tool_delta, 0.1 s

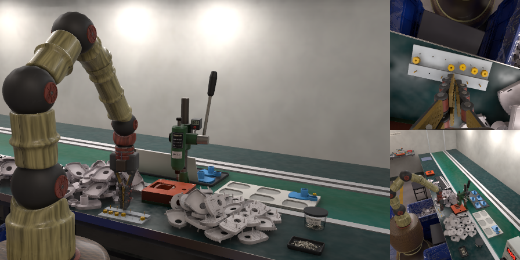R -225 557 1456, 0 100 -1, -99 0 13, 0. Base. Camera 596, 1 20 98, 100 -3 0

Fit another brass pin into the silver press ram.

R500500500500500500501 B500500500
